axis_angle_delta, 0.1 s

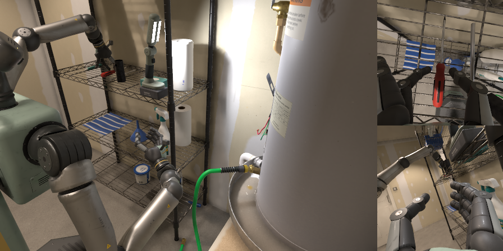R 448 -160 820, 35 84 41, 93 -26 -26, 42, tips 0 -31 145, 23 29 147, 0 29 146, -23 29 147. L 736 346 964, 39 2 -92, 7 -100 1, 36, tips 0 27 145, 23 -102 129, 0 -26 147, -23 -102 129. Camera -194 -815 1355, 73 49 -48, 55 -83 0

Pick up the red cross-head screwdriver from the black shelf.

right position: 0.0 0.0 0.0; rotation: -0.12 0.99 0.03 0.1; thumb: 0.0 0.0 0.0; index: 0.0 0.0 0.0; middle: 0.0 0.0 0.0; ring: 0.0 0.0 0.0
left position: -0.1 0.0 -0.8; rotation: -0.67 -0.67 -0.33 0.1; gripper: 3.6; thumb: 0.0 0.0 0.0; index: 0.0 0.0 0.0; middle: 0.0 0.0 0.0; ring: 0.0 0.0 0.0
